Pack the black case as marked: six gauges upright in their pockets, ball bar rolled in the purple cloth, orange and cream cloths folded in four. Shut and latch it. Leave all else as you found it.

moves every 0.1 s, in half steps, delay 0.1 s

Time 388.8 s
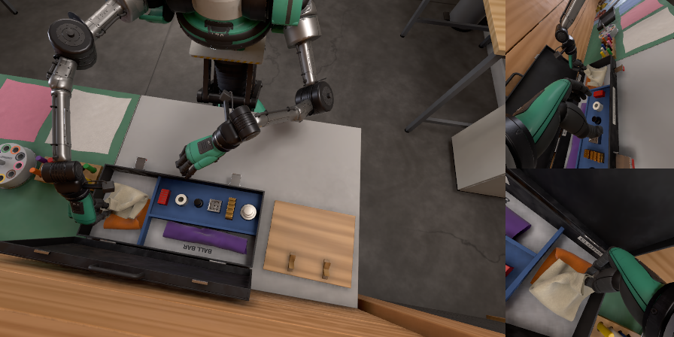C569 R389700291502596528483527405000t515541625i518553626m506545562r490543556l478542551e387629383 L463671321486599496595515527069t515495625i521411626m504411625r487410622l472408608e550669372

R518514498504500514500
R522510500504500512500
R524508501504500512500
R526506501504500510500
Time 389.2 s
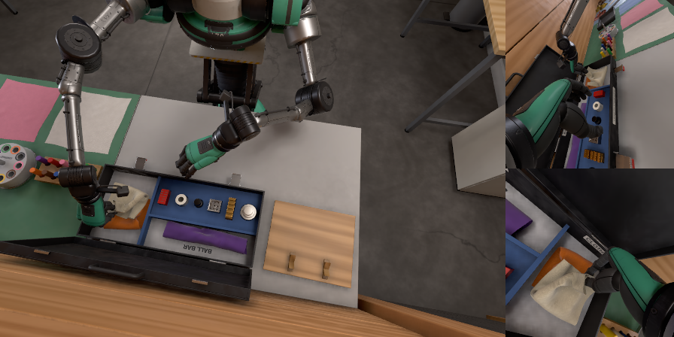C569 R392703291494595530480528406000t515541625i518553626m506545562r490543556l478542551e391629381 L463671321485599496595515527069t515495625i521411626m504411625r487410622l472408608e550669372

R524504501506500508500
R524504503506500506500
R524502503504502506500
R524502503504502506500
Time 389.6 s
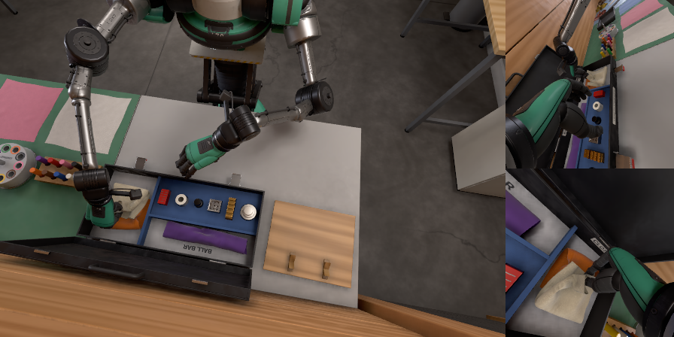C569 R397704291489594533479530407000t515541625i518553626m506545562r490543556l478542551e396630379 L463671321486599496595515527069t515495625i521411626m504411625r487410622l472408608e550669372

R520500502
R514500500
hold
hold
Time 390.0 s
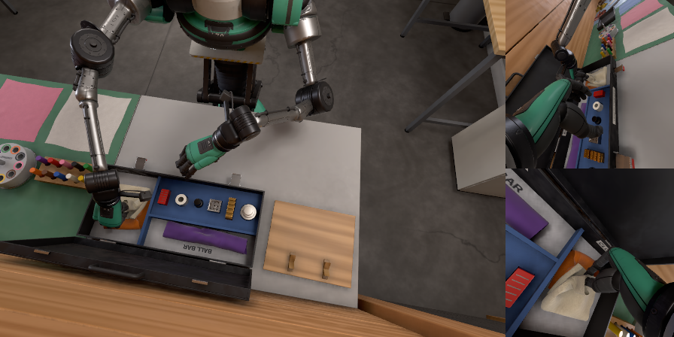C569 R401704291487593535477531408000t515541625i518553626m506545562r490543556l478542551e398630378 L463671321485599496595515527069t515495625i521411626m504411625r487410622l472408608e550669372

hold
hold
R498500502496508500500
R496500502492518498500
R494498504488524498500
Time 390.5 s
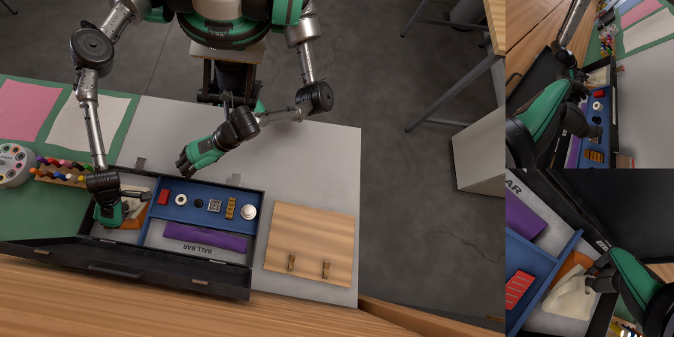C569 R400704291489594533472529409000t515541625i518553626m506545562r490543556l478542551e397630379 L463671321485599496595515527069t515495625i521411626m504411625r487410622l472408608e550669372

R494498504486526498500
R496500504484528498500e474494509
R494500502484530500500
R496500502484530500500
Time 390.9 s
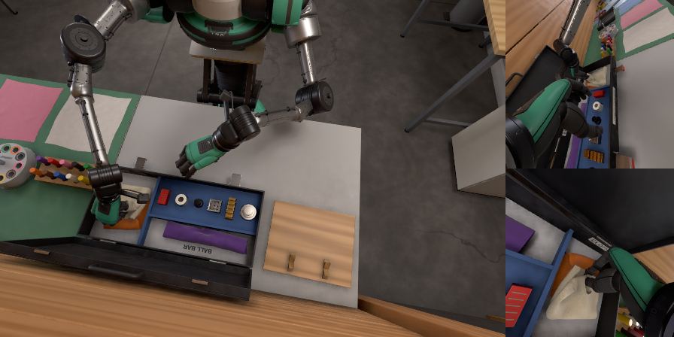C569 R400705292496597525455520413000t516541625i518553626m506545562r490543556l478542551e393628380 L463671321485599496595515527069t515495625i521411626m504411625r487410622l472408608e550669372

R494498502484532500500
R496500504486534500500
R494500504486536502500e494506502
R496500504488536502500
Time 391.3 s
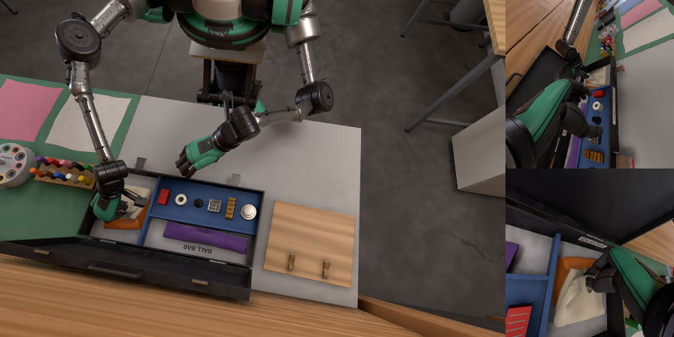C569 R399704292500599515436512424000t516541625i518553626m506545562r490543556l478542551e391627381 L463671321485599496595515527069t515495625i521411626m504411625r487410622l472408608e550669372

R496500504488538502500
R496498502490538502500
R496498502490536504500
R496500502492536502500
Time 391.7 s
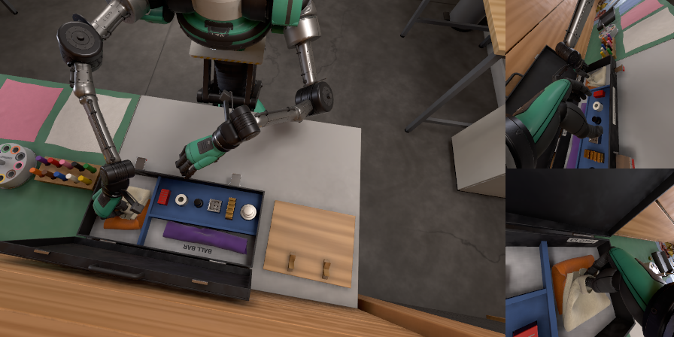C569 R398705292502600508418506442000t516541625i518553626m506545562r490543556l478542551e393628380 L463671321485599496595515527069t515495625i521411626m504411625r487410622l472408608e550669372

R498500502492536502500
R496500502494534502500
R498500502494532504500
R498500502496532504500
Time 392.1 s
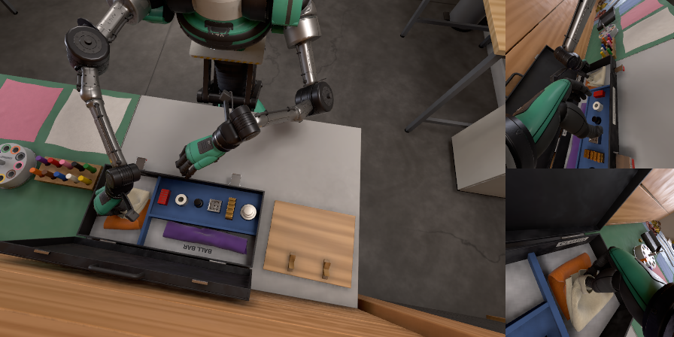C569 R397705292501600503407502463000t516541625i518553626m506545562r490543556l478542551e397630379 L463671321486599496595515527069t515495625i521411626m504411625r487410622l472408608e550669372

R498500500496530502500
R498500502498528502500
R498500502498524502500
R500500502498516502500
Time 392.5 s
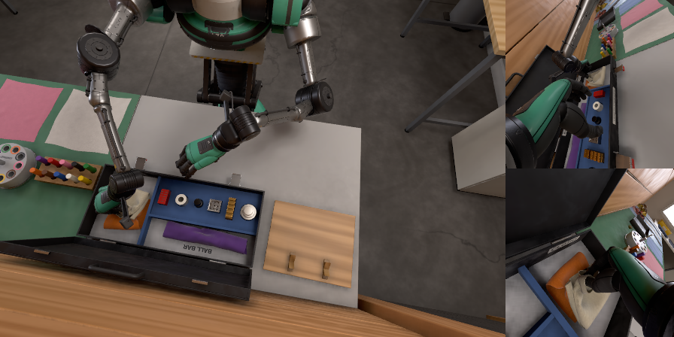C569 R397705292500600501402500482000t516541625i518553626m506545562r490543556l478542551e402633377 L463671321486599496595515527069t515495625i521411626m504411625r487410622l472408608e550669372

R498500500
hold
R500498500
hold
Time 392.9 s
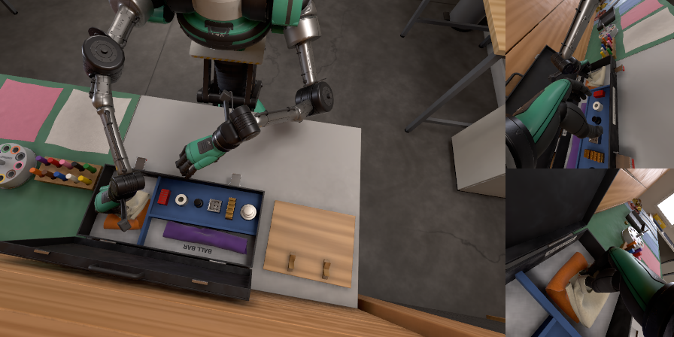C569 R396705292500600500401500485000t516541625i518553626m506545562r490543556l478542551e403634376 L463671321486599496595515527069t515495625i521411626m504411625r487410622l472408608e550669372

R500498504
R502500508
R502500510500500498500t499513495i500487495m500500501r500500501l500500501
R500500510t499507497i499493497m500499505r500499502l501499503
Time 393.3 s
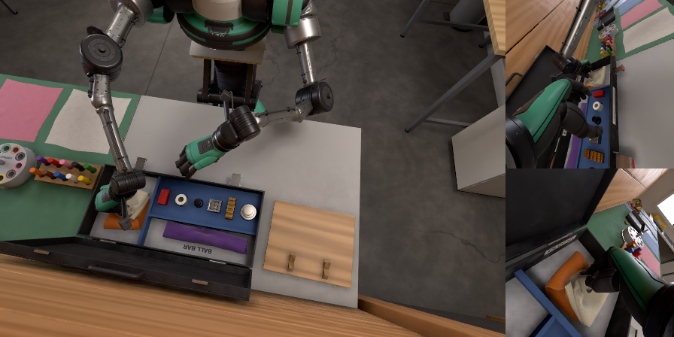C569 R397705293500600500401500485000t516540625i518553626m506545563r490543556l478542551e402633377 L463671321485599496595515527069t515495625i521411626m504411625r487410622l472408608e550669372

Rt499499499i499500499m500499506r500499505l501498507
Rt500494499i500506499m500498508r500498505l500499504
Rt500493499i499506499m500500507l500499502
Rt500494500i499506500m500500505r500500502l500500502
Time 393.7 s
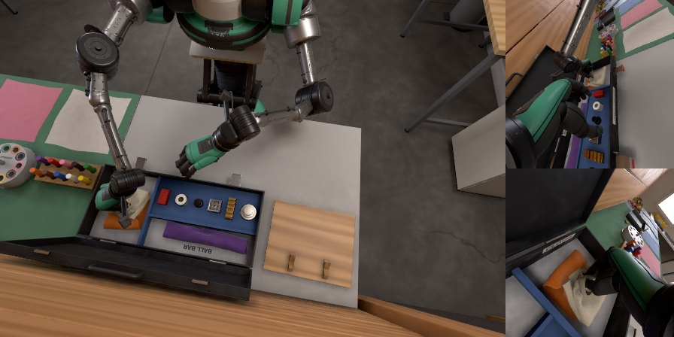C569 R397705294501600500401501485000t515536624i516558625m506543572r490541562l478540556e401632377 L463671321485599496595515527069t515495625i521411626m504411625r487410622l472408608e550669372

Rt500498500i499502500r500500502
R500500502r500500502
Rt500498500i500502500r500500502l500500502
Rr500500502
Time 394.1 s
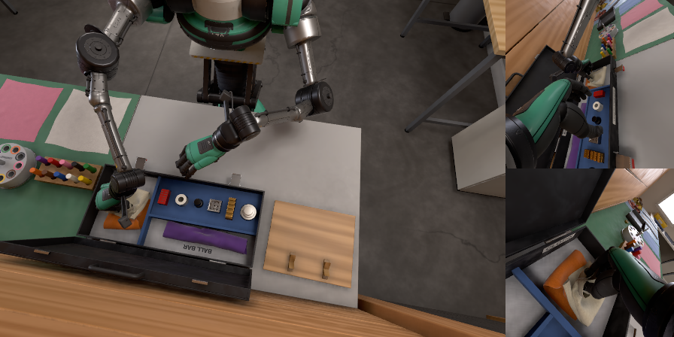C569 R397705294501600500401501485003t515533624i516560625m506544574r490541564l478540558e400632377 L463671321485599496595515527069t515495625i521411626m504411625r487410622l472408608e550669372

Rt500495500i499505500
Rr500499501
Rr500499501
hold
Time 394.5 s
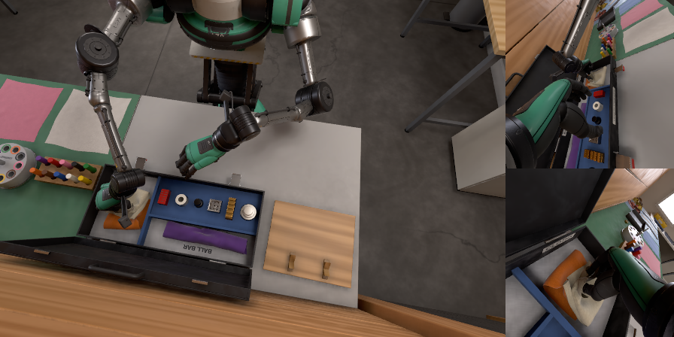C569 R397705294501600500401501485010t515529624i515564625m506544574r490540566l478540560e400632377 L463671321485599496595515527069t515495625i521411626m504411625r487410622l472408608e550669372

R498500500t500497500i500504500
hold
hold
hold
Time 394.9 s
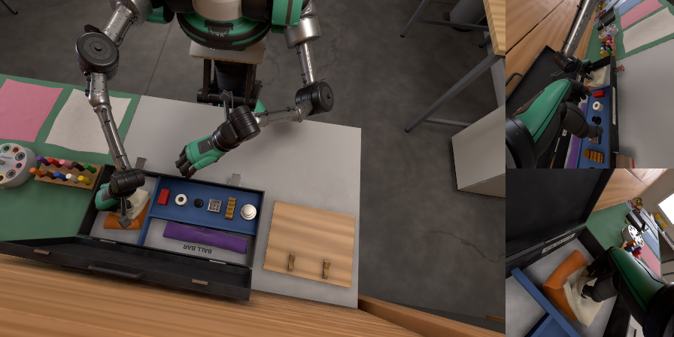C569 R396705294501600500401501485014t515526624i515567625m506544574r490540566l478540560e400632377 L463671321485599496595515527069t515495625i521411626m504411625r487410622l472408608e550669372

Rt500497500i500503500
hold
R500500502t500495500i499505500
hold
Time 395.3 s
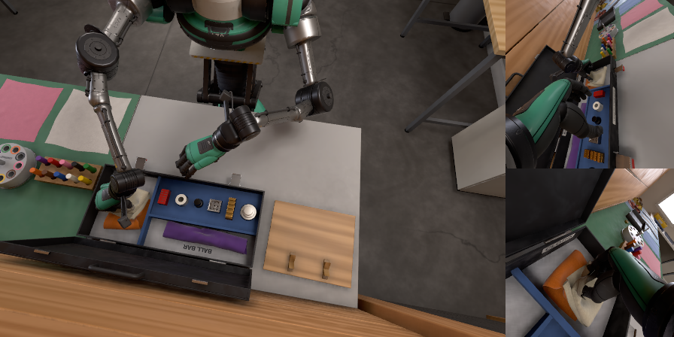C569 R396706294501600500401501485019t515523624i515571625m506544574r490540566l478540560e400632377 L463671321485599496595515527069t515495625i521411626m504411625r487410622l472408608e550669372

R500500500i500502500
hold
R500500500t500497500i500503500
hold
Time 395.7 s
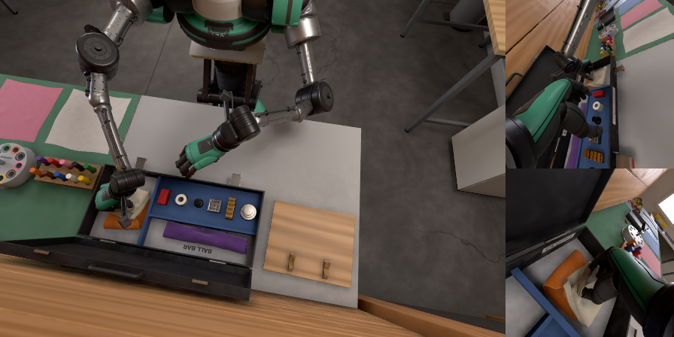C569 R396706294501600500401501485023t515520624i515573625m506544574r490540566l478540560e400632377 L463671321485599496595515527069t515495625i521411626m504411625r487410622l472408608e550669372

hold
hold
Rt500496500i500503500
hold
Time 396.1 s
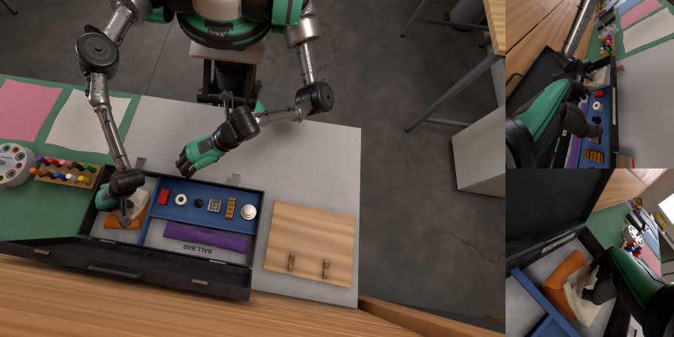C569 R396706294501600500401501485027t514518624i515576625m506544574r490540566l478540560e400632377 L463671321485599496595515527069t515495625i521411626m504411625r487410622l472408608e550669372

R500500500
hold
hold
R500500502
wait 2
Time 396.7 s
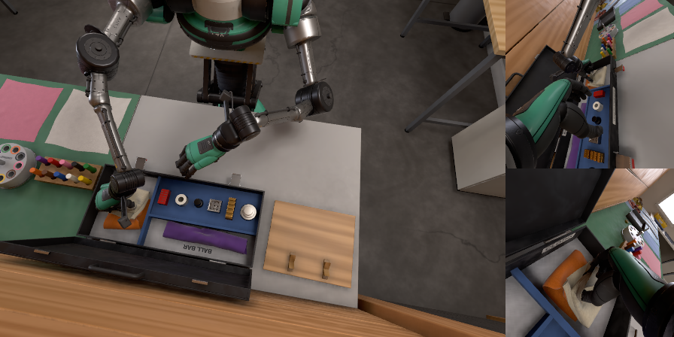C569 R396706294501600500401501485031t514515624i515578625m506544574r490540566l478540560e400632377 L463671321485599496595515527069t515495625i521411626m504411625r487410622l472408608e550669372

hold
R498498498t501498500i500503500
hold
R498500498t500495500i500505500
Rt500497500i500502500
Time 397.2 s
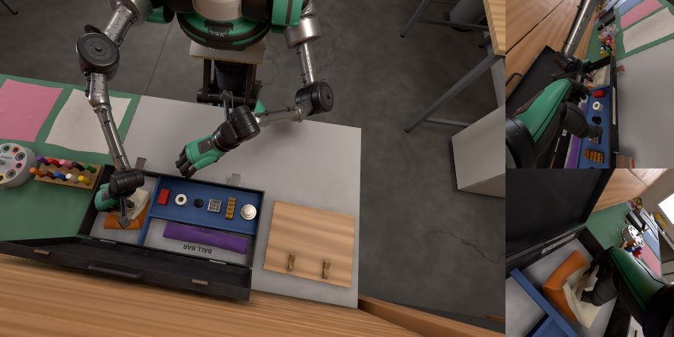C569 R396706294501600500401501485033t515514624i515580625m506544574r490540566l478540560e401633377 L463671321485599496595515527069t515495625i521411626m504411625r487410622l472408608e550669372

Rt500495500i500505500
R500500498t500498500i500502500
R498500498t500494500i500506500
R498500498t500498500i500501500
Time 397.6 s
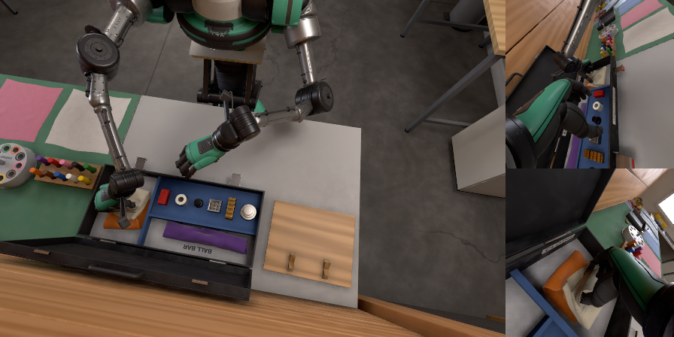C569 R396706293501600500401501485040t515509624i515585625m506544574r490540566l478540560e401633377 L463671321485599496595515527069t515495625i521411626m504411625r487410622l472408608e550669372

R498500498t500494500i500506500
R498500498t500499500i500501500
Rt500494500i500506500
R498500498t500498500i500502500
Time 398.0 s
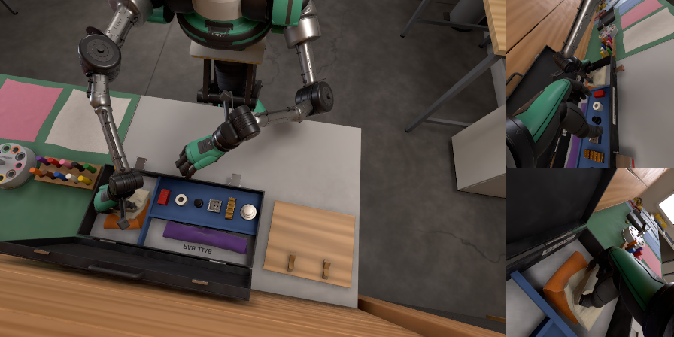C569 R395706293501600500401501485046t515505624i515589625m506544574r490540566l478540560e401634377 L463671321485599496595515527069t515495625i521411626m504411625r487410622l472408608e550669372

Rt500493500i500507500
R498500498t500498500i500502500
Rt500494500i500506500
R498498498t500498500i500502500
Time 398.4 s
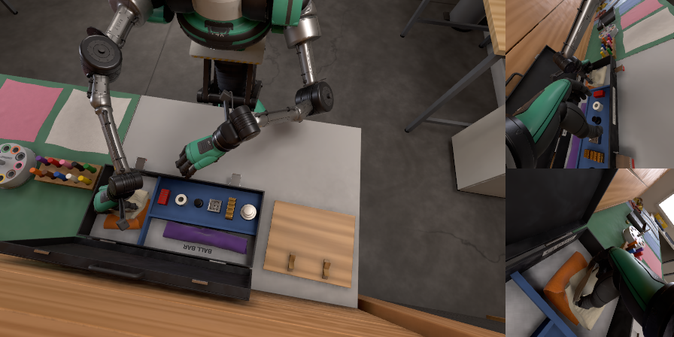C569 R395706292501600500401501485054t515500624i515594625m506544574r490540566l478540560e402634377 L463671321485599496595515527069t515495625i521411626m504411625r487410622l472408608e550669372

R498498498t500493500i500506500
R498500498t500498500i500502500
R498500498t500494499i500506499
hold
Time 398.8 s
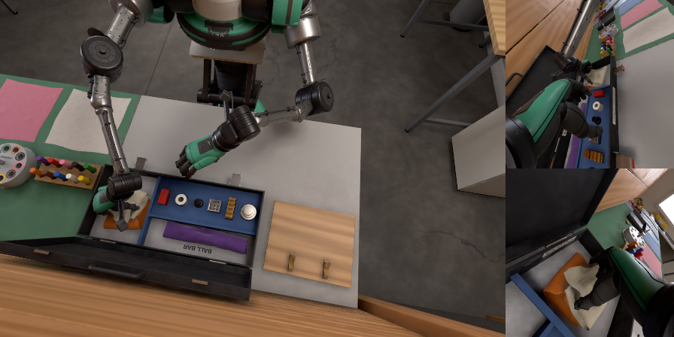C569 R395706292501600500401501485063t515494624i515600625m506544574r490540566l478540560e403634377 L463671321485599496595515527069t515495625i521411626m504411625r487410622l472408608e550669372

R498498500
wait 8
R500500500
hold
hold
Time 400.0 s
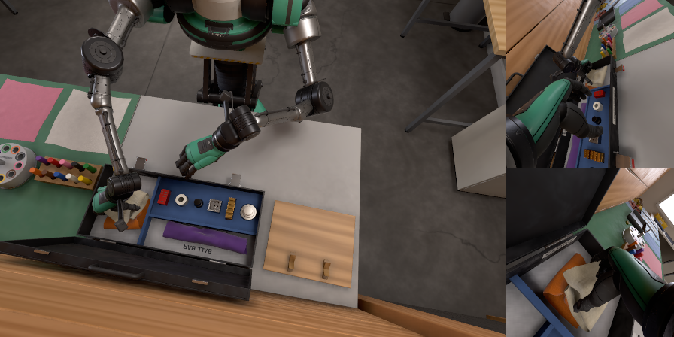C569 R394706292501600500401501485069t515490623i515604624m506544574r490540566l478540560e403635377 L463671321485599496595515527069t515495625i521411626m504411625r487410622l472408608e550669372

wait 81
R500496496
R498494492
R500492488
R498492488
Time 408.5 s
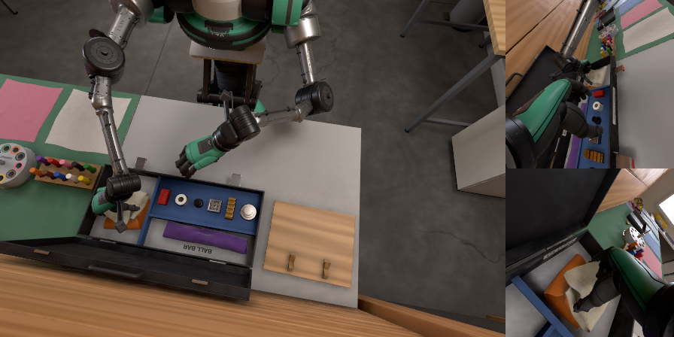C569 R394706291501600500401501485069t515490623i515604624m506544574r490540566l478540560e405635376 L463671321486599496595515527069t515495625i521411626m504411625r487410622l472408608e550669372

R498488486
R500484486t500501501i500499501
R500480486t500500501
R500476490t500501501i500498501
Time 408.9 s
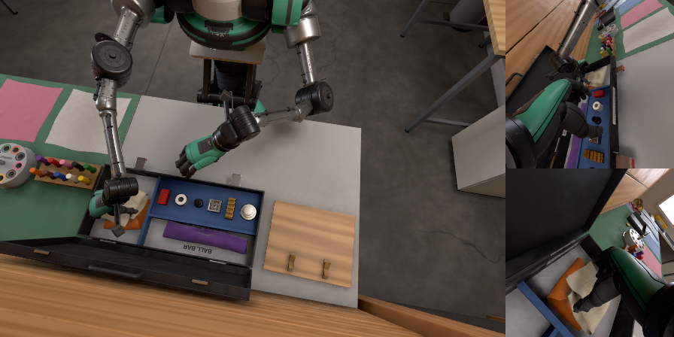C569 R394703288501600500401501485068t515490624i515603624m506544574r490540566l478540560e410637375 L463671321486599496595515527069t515495625i521411626m504411625r487410622l472408608e550669372

R500468494
R500462496500498502500t500503500i500499500
R496464500500492502500t500505501i500495501r500500499l501500500
R492472504500484500500t500503500i500497500r499500500
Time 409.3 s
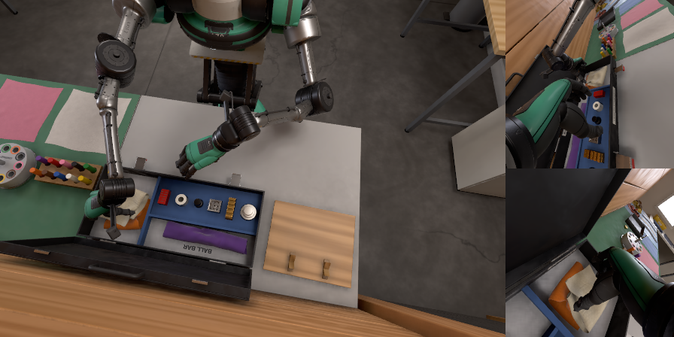C569 R394697287500600500401500484064t515493624i515601625m506544574r490540566l478540560e409634375 L463671321485599496595515527069t515495625i521411626m504411625r487410622l472408608e550669372

R488480510500474500500t500505501i500496501r500500499
R486484512500468500500t500502500i500499500r500500501
R484486514500466500500t500503501i500497501r501500500
R486486514500466498500t500506501i500493501m500500497r500500498l500500498
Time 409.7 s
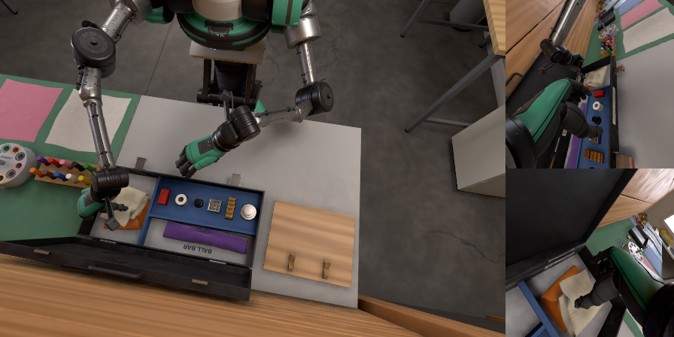C569 R391693288500600500406500466058t515497625i515596626m506544574r490540566l479540560e395627380 L463671321485599496595515527069t515495625i521411626m504411625r487410622l472408608e550669372

R486486514500466498500t500502499i500498499m500500501r499500500l500499500
R488488514500464500500t500501500i501500500m500500501r499500500
R486488512500464500500t500497499i500504499r500500501
R486486512502466500500t500503500i500497500
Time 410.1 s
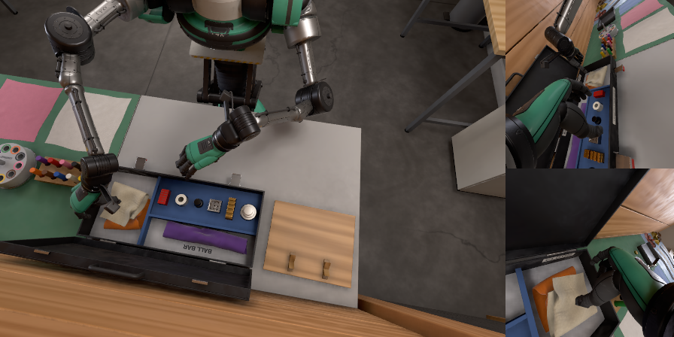C569 R389691291500600500417500444054t515500625i515594626m506543574r490540565l479539559e384623386 L463671321485599496595515527069t515495625i521411626m504411625r487410622l472408608e550669372

R486486512502466500500t500502500i500498500
R486486514500466500500t500500499i500500499
R486486514500466500500t500503500i500497500
R486486514500464500500
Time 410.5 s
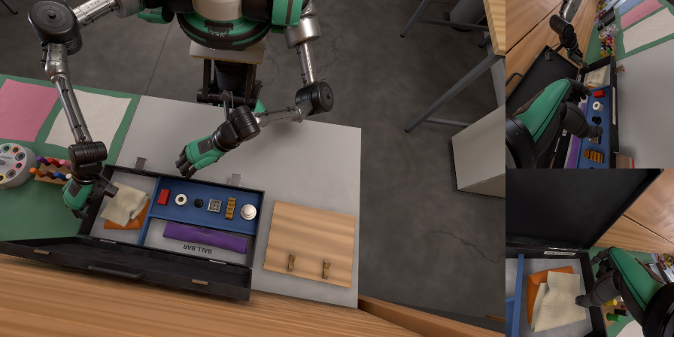C569 R386688293499600500432499427051t515501624i515592625m506544574r490540566l479539560e375621392 L463671321485599496595515527069t515495625i521411626m504411625r487410622l472408608e550669372

R486488512500464498500t500505500i500495500
R484486512500466498500e469492531
R486486514500466500500t500503500i500497500
R488486512500468500500t500501500
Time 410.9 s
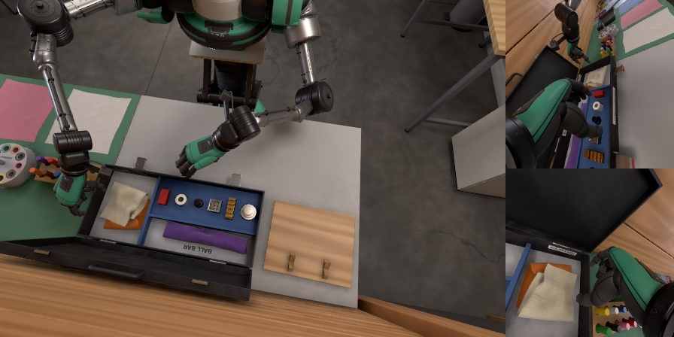C569 R383685296500600500452500412044t515506624i515587625m506544574r490540566l479539560e369620399 L463671321485599496595515527069t515495625i521411626m504411625r487410622l472408608e550668372

R492492508500478500500t500506500i500494500m500500499r500500499l500501499
Rt500499500i500501500m499500500r500500501l500501500
Rt500504500i500496500m500500499r500501500
R500500500t500499500i500501500m500500501r500500501
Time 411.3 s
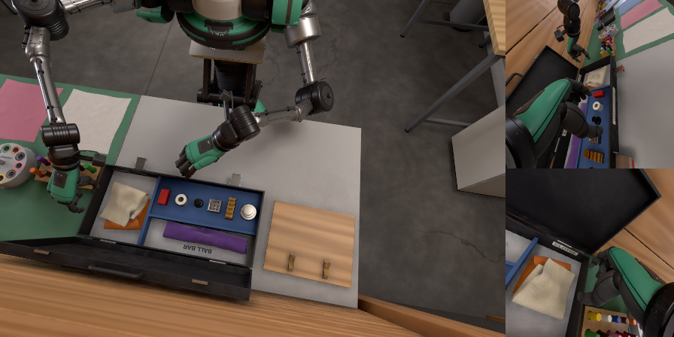C569 R382684297500600499464499407040t515509625i515584626m506544574r490540566l478539559e367620401 L463671321486599496595515527069t515495625i521411626m504411625r487410622l472408608e550669372

hold
Rt500499500
R500500502
hold
R500500502
hold
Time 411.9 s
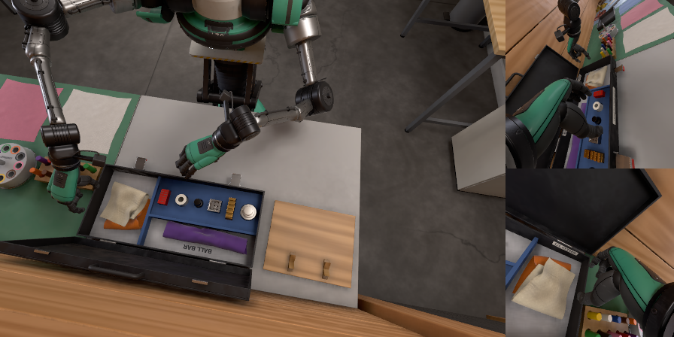C569 R381684297500600499464499407040t515509625i515584626m506544575r490540566l478540559e367620401 L463671321485599496595515527069t515495625i521411626m504411625r487410622l472408608e550668372

hold
Ri500501500
Rt500495501i501507501m500501511r500500503l501499501
Rt500489500i503511500m499513533r499502526l502496513
Rt500483499i505517499m498544547r496528551l499509538
Rt501488499i505512499m498557536r497559548l493541546
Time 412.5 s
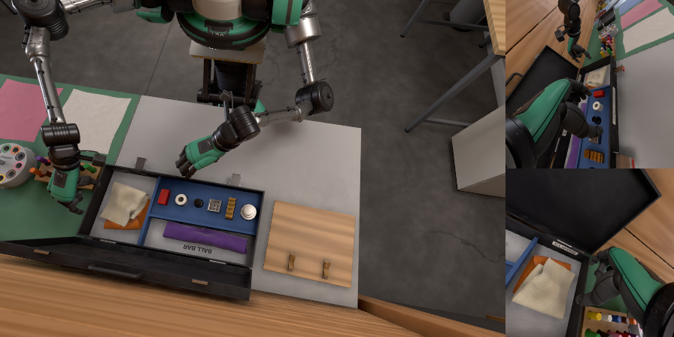C569 R381684297500600499464499407064t515498625i518597626m505558611r489543597l480536578e367620401 L463671321485599496595515527069t515495625i521411626m504411625r487410622l472408608e550669372

Rt500490498i503506499m499548514r499557526l491562528
Ri501503499m500520502r501538504l493551504
Ri500503499m500508499r501516498l499524494
Rl501509496
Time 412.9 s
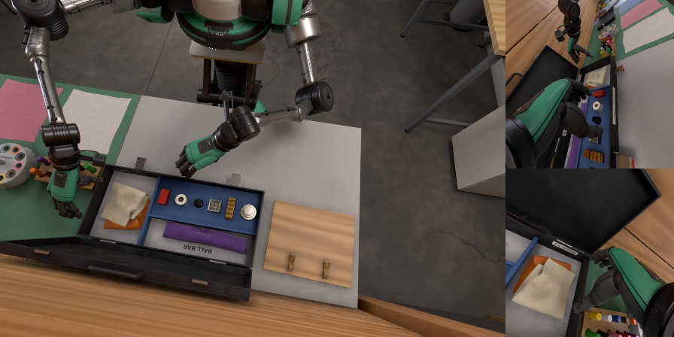C569 R381684297500600499464499407096t515489623i521605624m504604626r488604622l471599605e367620401 L463671321485599496595515527069t515495625i521411626m504411625r487410622l472408608e550669372

Rt500499500r500503499
Rl501503499
Rl500502499
R508486498496498500500t500501500i500499500m500499500r500496500l500499501 L510498500t500502500i500499500m500499500r501499500l500499500
R522464496488496504500t500505502i500497501m500498501 L530496501498498500500
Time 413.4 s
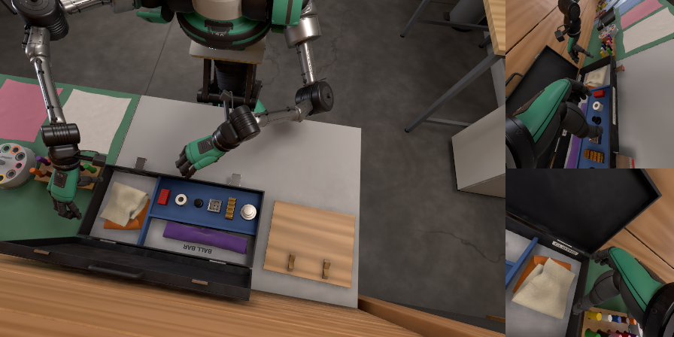C569 R382683297500600499464499407096t515488623i521605624m504606625r488605621l472603603e366620401 L464671321486599496595515527070t515495625i521410626m504410625r487410622l472408608e551669372

R534446493482494506500t500502500i500499500m500497500r500498500 L546494501498496502500t500502500i500498500m500498500r500498500l500499499
R540440493480494506500t500506501i500494501m500495500r500495500l500498501 L554494501
R540440491480492506500t500507501i500493501m500491500r500494500l500494503 L554494499500498502500t500502500i500498500m500498500r500498500l500498499
R538442491482492506500t500507501i500494501m500495500e502482504 L552494499500498500500
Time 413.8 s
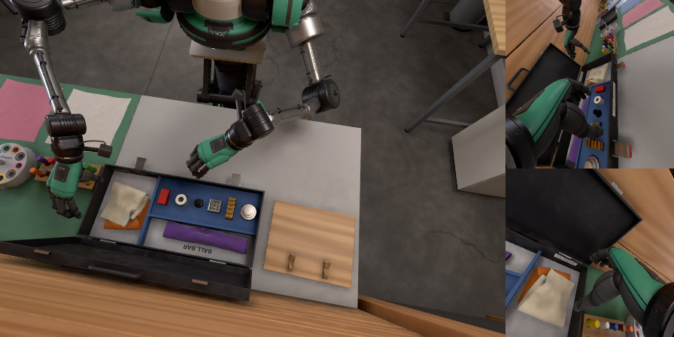C569 R389672295496599485468485406089t515495624i521599625m504599625r488599621l472599605e366617403 L474670320484599495594516529074t515497625i521408626m504408625r487408622l473410609e558669375

R536442491482492508500t500505500i500495500m500492500r500494500l500493503e504478504 L550494499500496502500t500503500i500498500m500498501r500498500l500495498
R536440491480494506500t500504500m500495500r500494500l500498501e504478504 L550494499m500499501
R540446489480494506500t500504500i500492500m500495500r500494500l500498501 L552494499500498502500t501502500i500498500m500498500r500498500l499495498
R548450483478494506500t500505500i500496500m500495500r500494500l501495502 L552492499500498502500
